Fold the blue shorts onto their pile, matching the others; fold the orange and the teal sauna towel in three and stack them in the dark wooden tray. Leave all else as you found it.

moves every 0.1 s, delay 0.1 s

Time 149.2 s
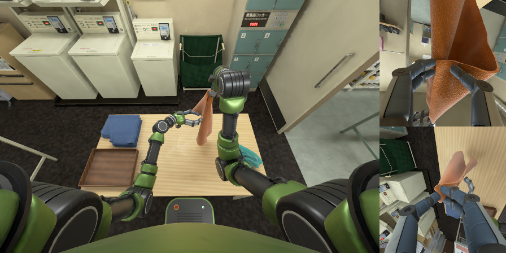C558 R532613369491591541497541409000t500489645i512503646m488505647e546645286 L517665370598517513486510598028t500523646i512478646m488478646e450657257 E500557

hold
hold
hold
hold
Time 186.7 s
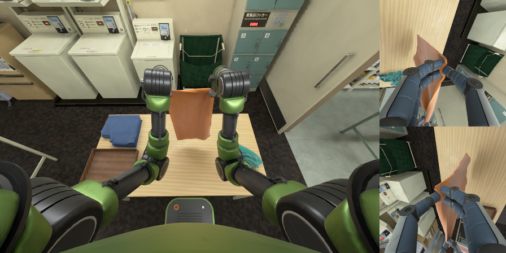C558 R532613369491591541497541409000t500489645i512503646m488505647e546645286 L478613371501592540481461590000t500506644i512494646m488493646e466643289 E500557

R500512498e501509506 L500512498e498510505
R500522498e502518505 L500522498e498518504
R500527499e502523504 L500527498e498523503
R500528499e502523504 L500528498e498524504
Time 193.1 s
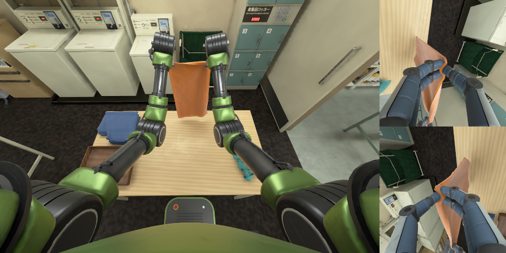C558 R532614424500591541488541409000t500489645i512503646m488505647e543621313 L479613426501591541487459590000t500506644i512494646m488493646e465620315 E500557

hold
hold
hold
hold
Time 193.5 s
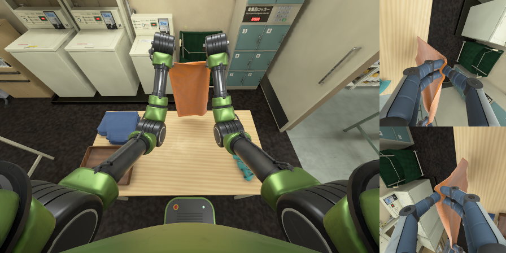C558 R532614424500591541488541409000t500489645i512503646m488505647e543621313 L479613426501591541487459590000t500506644i512494646m488493646e465620315 E500557

R501504496 L499504496
R501508494499500500500 L499508495499501501500
R500514491 L499514491
R500518488499500500500 L500518488499500500500
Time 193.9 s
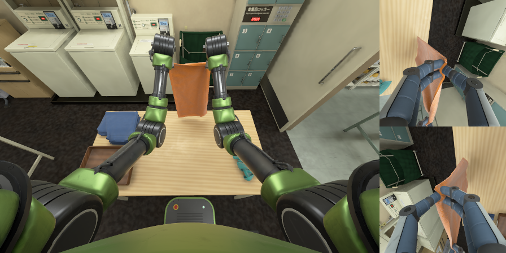C558 R532615423500592540488540409000t500489645i512503646m488505647e543622312 L479615425500591541488460591000t500506644i512494646m488493646e465621314 E500557

R500520483498501500500 L500521483498500500500
R501521479497501500500 L500521479497500500500
R500520474497500500500 L500520474497500500500
R500519470497500500500 L500519470497500500500
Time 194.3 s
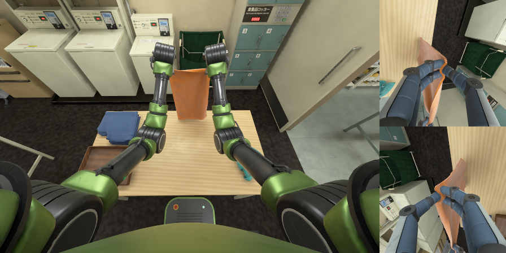C558 R532622417500593538488538408000t500489645i512503646m488505647e543627308 L479622419501592538488462592000t500506644i512494646m488493646e464626310 E500557

R500518469497500500500 L499518469497500500500
R501517469496500500500 L499518468496500500500
R501518470496500500500 L500518469495500500500
R500519470495500499500 L500519470495500500500
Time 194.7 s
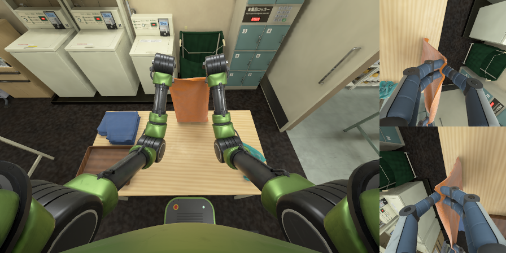C558 R532629407500594534488534407000t500489645i512503646m488505647e544634301 L478629409501594535488466593000t500506644i512494646m488493646e463633303 E500557

R500520471495500499500 L500520471495500501500
R500520471495500500500 L500521472495500501500
R500520472496500500500 L500521472496500500500
R500521472496500500500 L500521472496500500500
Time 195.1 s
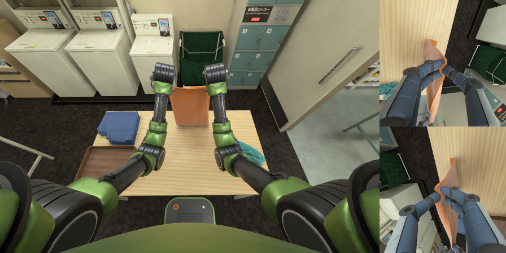C558 R532636397500596529488529405000t500489644i512504646m488505647e545639295 L478636399500596529488471595000t500506644i512494646m488493646e462638297 E500557

R500522473496500500500 L500522473496500500500
R501523473496500500500 L500523474496499500500
R501524474496500500500 L500524474496499500500
R501524474497500500500 L500524474497500500500
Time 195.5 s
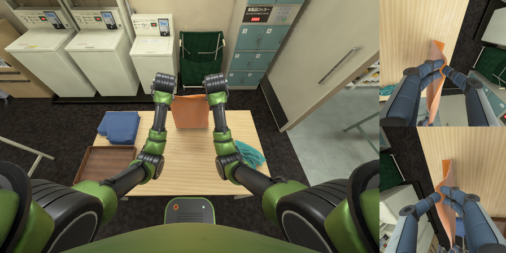C558 R532644388500597525488524404000t500489644i512504646m488505647e546644287 L478644390500597525487475596000t500506644i512494646m488493646e461644290 E500557

R500524475497500500500 L500524475497500500500
R500524475497500500500 L500524475497500500500
R500525475496500500500 L500525475496500500500
R500525475496500500500 L500525475496500500500
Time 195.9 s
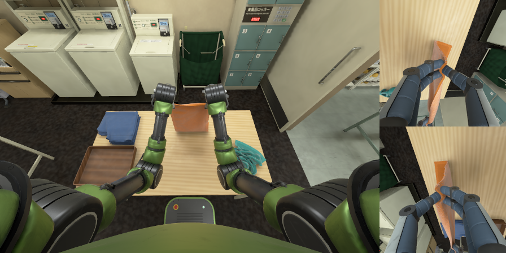C558 R532652380500598521488521403000t500489644i512504646m488505647e547649279 L478652382500598521487479597000t500506644i512494646m488493646e459648281 E500557

R500525475496500500500 L500525475496500500500
R500525475496500500500 L499525476497500501500
R500525475497500500500 L499525475497500501500
R500525475497500500500 L500525475497500500500
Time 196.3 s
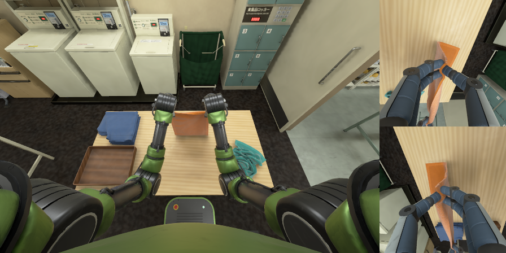C558 R531661372500599516488516402000t500489644i512504646m488505647e549652271 L478661374500599517488483598000t500506644i512494646m488493646e457652273 E500557

R501525475497500500500 L500525475496500500500
R501524475497500500500 L500525475
R501524475497500500500 L500525475497500500500
R500524475497500499500 L500525475497500500500
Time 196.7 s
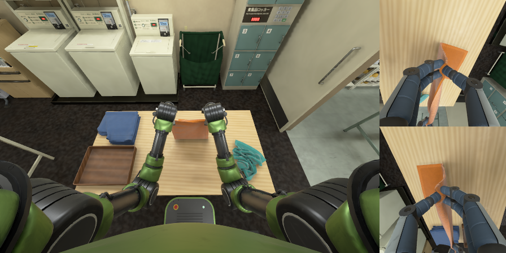C558 R531669363500599513488513402000t500489644i512504646m488505647e551655262 L478669365500599513488487598000t500505644i512494646m488493646e455655265 E500557

R500525475497500499500 L500524475497500500500
R500525475497500500500 L500524474497500500500
R500525475497500500500 L500525474497500500500
R500524475497500500500 L500525475497500500500
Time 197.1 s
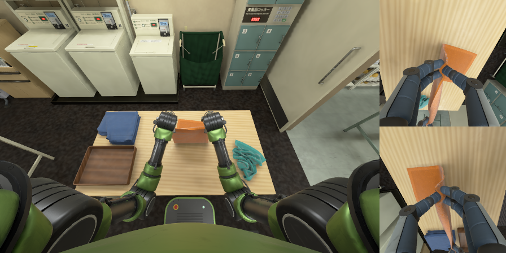C558 R531678355500600509488509401000t500489644i512504646m488505647e553657254 L477678357500600510488491599000t500505644i512494646m488493646e452657257 E500557

R500524475497500500500 L500525475497500500500
R500524475 L500525475
R500523477498500500500 L500523477498500500500
R500520479498500500500 L500520480498500500500
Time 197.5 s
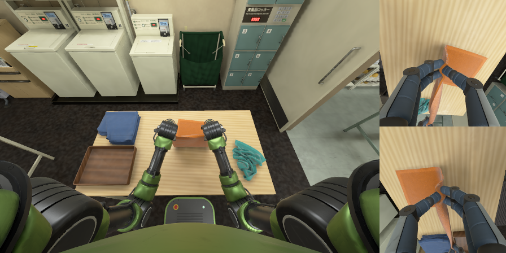C558 R531686347500600506488506401000t500489644i512504646m488505647e555658246 L477687348500600506488494599000t500505644i512494646m488493646e450658248 E500557

R500516484498500500500 L500515484498500500500
R501512488 L500512488
R501507492 L500507493
hold
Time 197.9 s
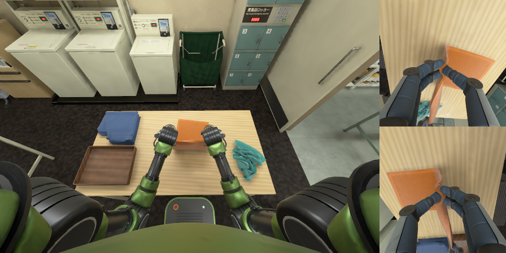C558 R531692342500600504488504401000t500489644i512504646m488505647e557658240 L477692344500600504488496599000t500505644i512494646m488493646e447658243 E500557

R500501498
hold
hold
hold
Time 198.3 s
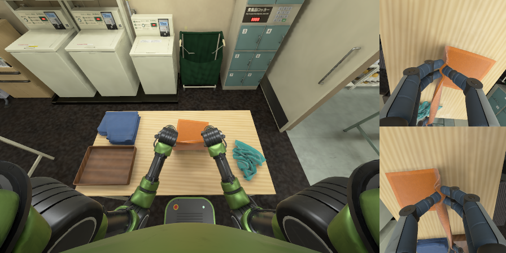C558 R531692341500600504488504401000t500489644i512504646m488505647e558658239 L477692343500600504488496599000t500505644i512494646m488493646e447658242 E500557

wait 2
R499504494500501500500 L498502495
R498508488 L497504492499501500500
R496514482499502500500 L495506488
R495518478499502500500 L494508486499502500500
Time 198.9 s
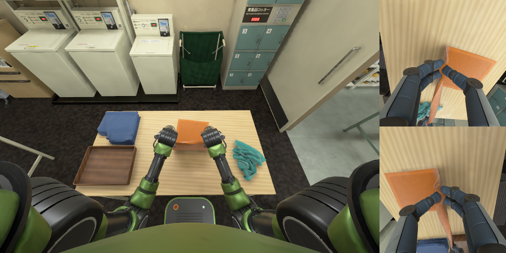C558 R531693340500600504487504401000t500489644i512504646m488505647e558658238 L477693342500600504488496599000t500505644i512494646m488493646e447658241 E500557

R495522475499503500500 L493511486499503500500
R495525475499503500500 L493513487499503500500
R496526477498503500500 L493515489499503501500
R496526481498503500500 L494516491499503501500
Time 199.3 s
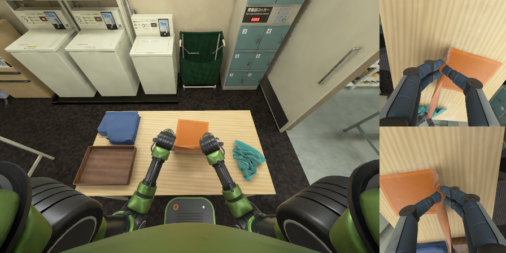C558 R529700333500600503484503401000t500489644i512504646m488505647e561658232 L475696338500600502491498600000t500505644i512494646m488493646e445658237 E500557

R497525486498503500500 L495516495499503500500
R498524490499503500500 L496517497499503500500
R500522494499503500500 L497518500499503500500
R501521499 L499518503
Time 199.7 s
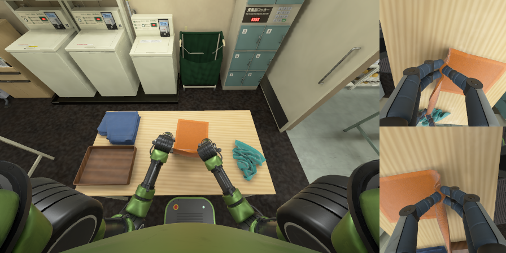C558 R527708328500600501481501402000t500489644i512504646m488505647e563657230 L473701336500600501495499600000t500505644i512494646m488493646e444658234 E500557

R503519507 L501518511
R504518514 L502519518
R504517519 L502520525
R504517521 L502520528
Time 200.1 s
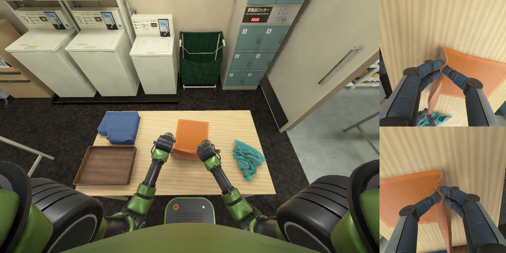C558 R527714330500600500480500402000t500489644i512504646m488505647e562658232 L473708340500600500496500600000t500505644i512494646m488493646e445658237 E500557

R504517520 L502520527
R504517518 L502521524
R504518516 L502521522
R504518516 L502521521
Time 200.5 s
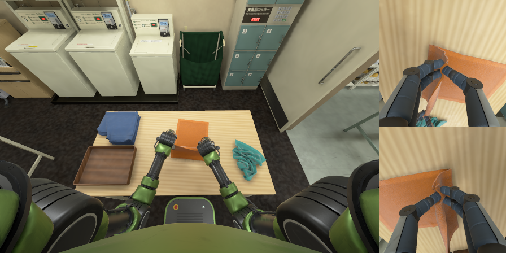C558 R528720337500600500480500402000t500489644i512504646m488505647e559658237 L475715349500600500496500600000t500505644i512494646m488493646e448658245 E500557

R504518516 L502521521
R504518516 L502522521
R504519515 L502522521
R504519515 L502522521
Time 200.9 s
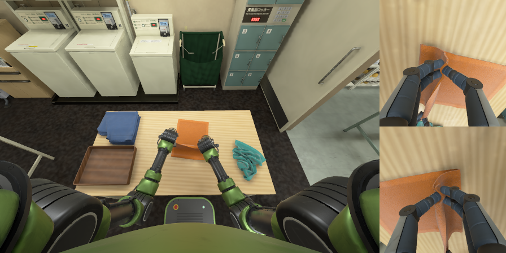C558 R529726344500600500480500402000t500489644i512504646m488505647e556658243 L476723356500600500497500600000t500505644i512494646m488493646e451657253 E500557

R504519515 L501522521501500500500
R504518515501501500500 L501522521502500500500
R504518514 L502521521
R504518514502500499500 L502521520503500501500
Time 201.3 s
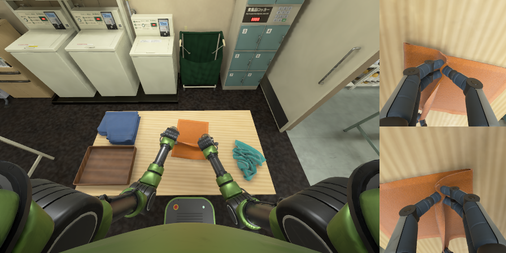C558 R530732350499600501479500402000t500489644i512504646m488505647e554658249 L477730364500600500497500600000t500505644i512494646m488493646e453656261 E500557

R503517513502500499500 L501519519
R503515511 L501517516502500500500
R503512508501500500500 L501513513502500500500
R503509505501500500500 L500509509
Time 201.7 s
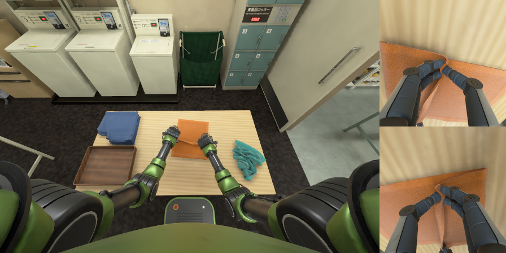C558 R531738355500600502479502402000t500489644i512504646m488505647e553657254 L478738370500600502497498600000t500505644i512494646m488493646e455653270 E500557

L499505504
hold
hold
hold
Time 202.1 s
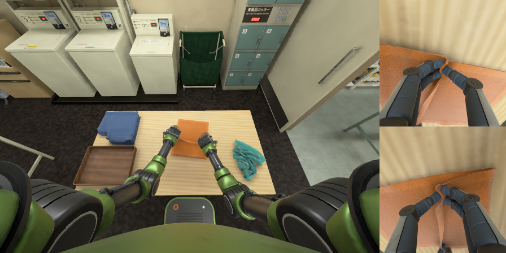C558 R531740357500600503479503402000t500489644i512504646m488505647e552657256 L478740373500600503497497600000t500505644i512494646m488493646e456652273 E500557

R502500499t500516491i500488493m500487492 L499499500t500485491i500512494m500512494
R501499499t500502497i500503498m500502497 L499498501t500501498i500497499m500498499
R501498500t500485501i500521501m500520500 L499497501t500520501i500481501m500482501
R501498501t500479502i500526501m500520500 L499497502t500523502i500476501m500480501
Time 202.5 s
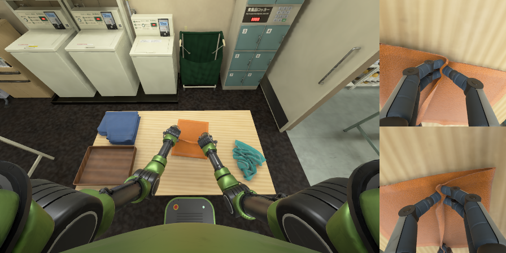C558 R531739357500600503479503402000t500489643i512506645m488507646e552656256 L478740373500600504497496600000t500507643i512492645m488490646e456652273 E500557

R501498504t500477502i500524501m500525501 L500497503t500525502i500477501m500478500
R501499507t500488501i500514500m500515500 L501498505t500513501i500488500m500487500
R501500508t500496500i500505500m500508500 L501499506i500495500m500494500
R501500509m500502500 L501499506
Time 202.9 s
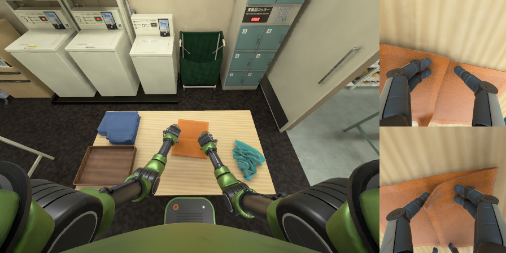C558 R532739359500600503479503402047t500467645i512531647m488531646e552656258 L478739375500600504497496600045t500532646i512469646m488469646e456652274 E500557

R501499509t500501500 L501499506
R501500508 L501499504
R501500507 L501499505
R501500508 L501499504
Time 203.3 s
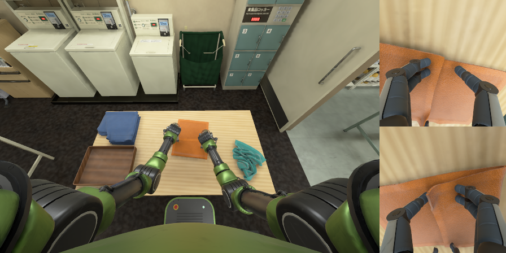C558 R532739362500600503479503402046t500468645i512531647m488531646e551655261 L479739378500600504497496600046t500532646i512469646m488469647e457651277 E500557

R502500509 L500499504
R502500508 L500499504
R501500508 L500499505
R501500508 L500499505
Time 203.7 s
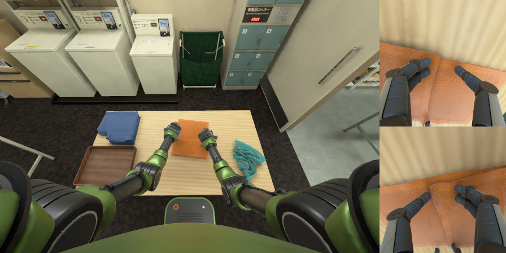C558 R533739366500600503479503402046t500468645i512531647m488531646e551655264 L479739380500600504497496600046t500532646i512469646m488469647e458649280 E500557

R501500508 L500499504
R501500508 L500499503
R501499507 L501498503
R501499506 L500498503
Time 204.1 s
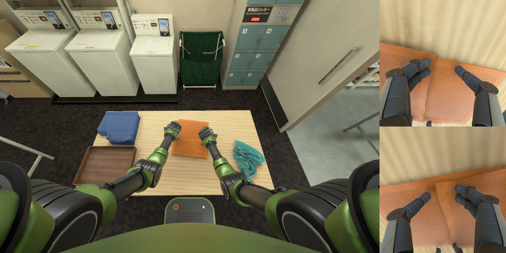C558 R533739369500600503479503402046t500468645i512531647m488531646e550653268 L479739382500600504497496600046t500532646i512469646m488469647e458648282 E500557

R501500504 L500499501
R501499503 L500499500
hold
hold
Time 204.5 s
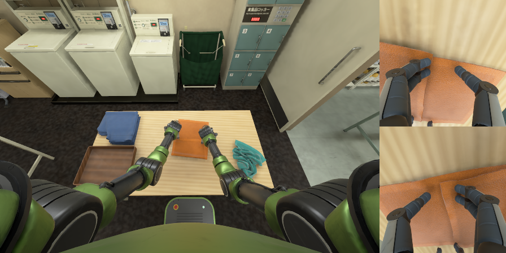C558 R533739371500600503479503402046t500468645i512531647m488531646e550653270 L479739383500600504497496600046t500532646i512469646m488469647e459647284 E500557

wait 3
R499501498 L499498498
hold
hold
L499499498
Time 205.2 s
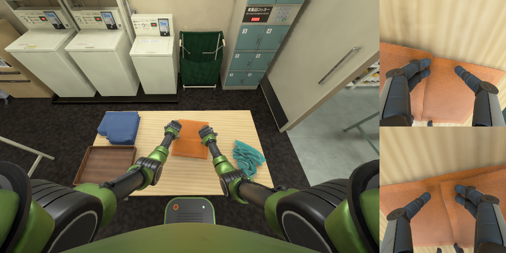C558 R533739371500600503479503402046t500468645i512531647m488531646e549653270 L479739383500600504497496600046t500532646i512469646m488469647e459647284 E500557

hold
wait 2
R500493499t500498500i500502500m500502500 L499492498t500502500i500498500m500498500
R500486500 L499485499
R500477502 L499476501
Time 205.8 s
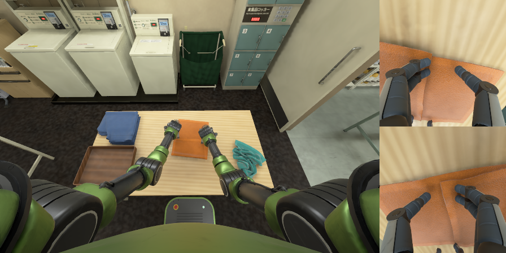C558 R533738372500600503479503402047t500467645i512532647m488532646e549653270 L479737384500600504497496600048t500533646i512468646m488468647e459647284 E500557

R501469504 L500470503
R501461507 L501462506
R502456509499500500500 L502456508499501500500
R504454513 L503453510
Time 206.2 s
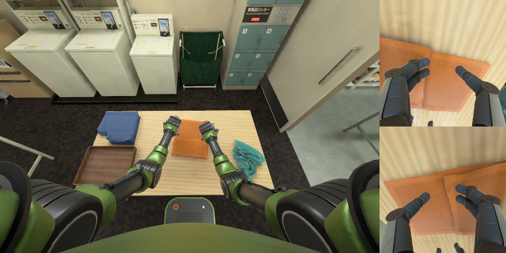C558 R533727374500600503479503402050t500466645i512533647m488533646e550653269 L479726386500600504497496600050t500534646i512467646m488467647e458648282 E500557

R506453516498499500500 L505453512499502500500
R508453519 L507453514499501500500
R510455520 L509454515498501500500
R511459520499499500500 L509459514498501500500
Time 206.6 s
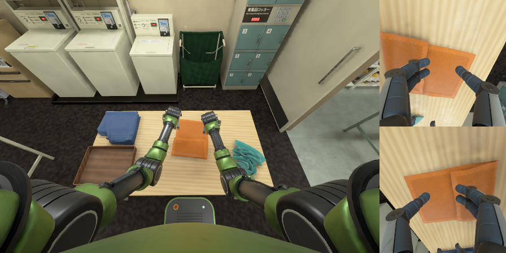C558 R536710380500600502480501402050t500466645i512533647m488533646e550652273 L481710391500600503498497600050t500534646i512467646m488467647e459647284 E500557

R511465519 L509464513
R509473516499499500500 L507473510499501500500
R507480512 L506480508
R504489506 L503489504
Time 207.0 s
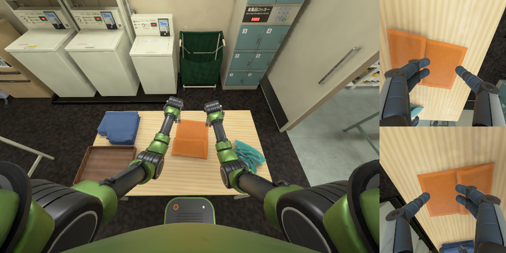C558 R539698387500600500481500402050t500466645i512533647m488533646e550649279 L484698395500600501499499600050t500534646i512467646m488467647e461644290 E500557

R501495502
L500499498
hold
hold
hold
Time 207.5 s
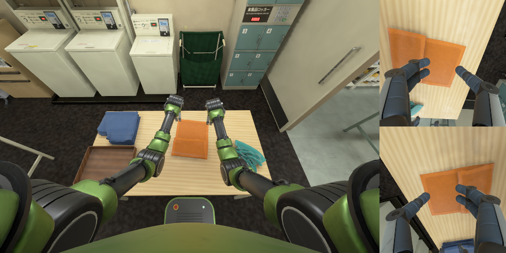C558 R540696388500600500481500402050t500466645i512533647m488533646e551648282 L485696396500600500500500600050t500534646i512467646m488467647e461642291 E500557

hold
B503500500
B512500500
B523500500
R500502502 B532500500
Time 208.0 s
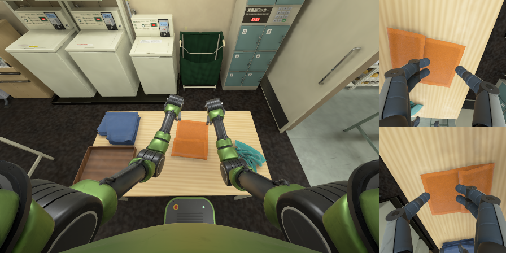C558 R540696389500600501481500402050t500466645i512533647m488533646e550648283 L485695397500600501500499600050t500534646i512467646m488467647e461643293 E500557

B537500500
B536500501
B529500501
B517500500
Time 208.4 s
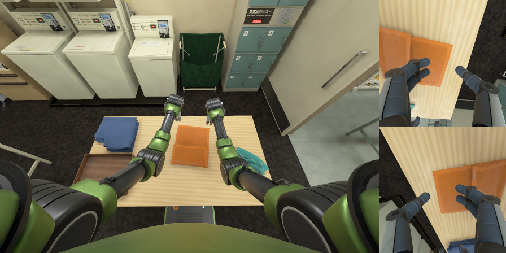C558 R540697388500600500481500402050t500466645i512533647m488533646e550647281 L485697396500600500499500600050t500534646i512467646m488467647e461642290 E500557

hold
hold
hold
hold
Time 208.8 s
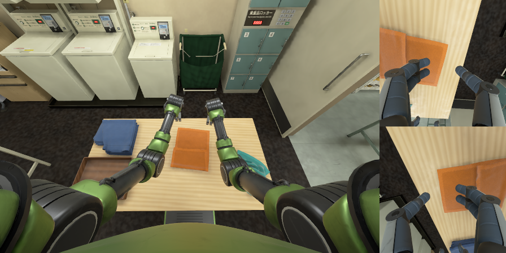C558 R540696389500600500481500402050t500466645i512533647m488533646e551648283 L485695397500600501500499600050t500534646i512467646m488467647e462642293 E500557

hold
hold
hold
hold
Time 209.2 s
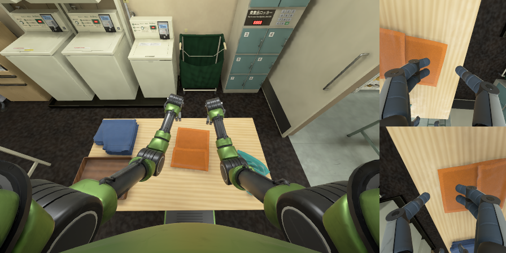C558 R540697389500600500481500402050t500466645i512533647m488533646e551647283 L485696397500600500500500600050t500534646i512467646m488467647e462642292 E500557

hold
hold
hold
hold
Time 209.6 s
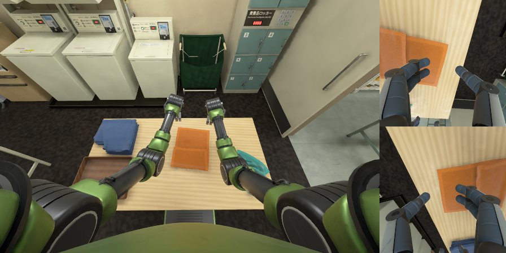C558 R540696389500600500481500402050t500466645i512533647m488533646e551647284 L485696397500600500500500600050t500534646i512467646m488467647e462642293 E500557

hold
R500502497 L500502497
R500508497e499502511 L500508497e502500512
R501516498e499510512 L500516498e502508512
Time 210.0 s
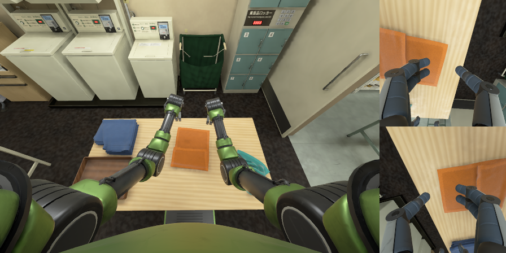C558 R540696389500600500481500402050t500466645i512533647m488533646e551647283 L485696397500600500500500600050t500534646i512467646m488467647e462642293 E500557

R501524499e499517512 L500524498e502515512
R501530499e499519512 L500530499e502517512
R500530499e499520511 L500529499e502517512
R500529498e499520511 L500528498e502517512
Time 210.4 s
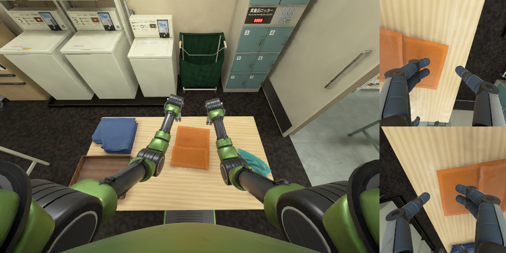C558 R540697389500600500481500402050t500466645i512533647m488533646e551647283 L485697397500600500500500600050t500534646i512467646m488467647e462642293 E500557

R500526498e499519511 L500526498e502517512
R500525498e499519511 L500525498e502517512
R500524499e499519512 L500524498e502517512
R500524499e499519512 L501524498e502517512
